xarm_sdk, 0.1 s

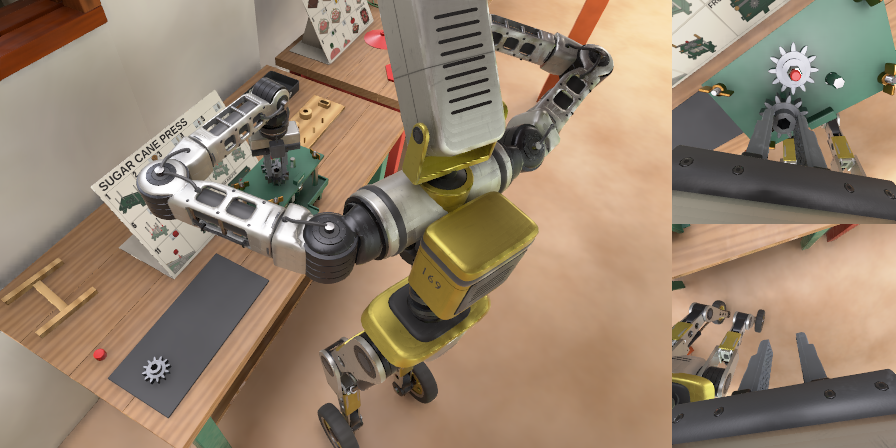R 331 -320 307, 0 0 -100, 43 -90 0, 30. L 412 126 226, 1 0 -100, -29 -96 0, 25. Base. Camera -267 455 975, 49 -38 -79, -56 -83 5
right.set_servo_cartesian([331.0, -320.0, 307.4, 179.8, -0.2, 25.8])
right.set_gripper_position(230)
left.set_servo_cartesian([412.2, 126.2, 226.4, -179.9, -0.3, -16.9])
left.set_gripper_position(192)
base.move(0.0, 0.0, 0.0)

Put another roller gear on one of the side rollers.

right.set_servo_cartesian([330.9, -320.1, 307.5, 179.8, -0.2, 25.8])
left.set_servo_cartesian([412.1, 126.3, 221.3, -180.0, -0.3, -16.9])
left.set_gripper_position(0)
base.move(-0.1, 0.1, 0.0)
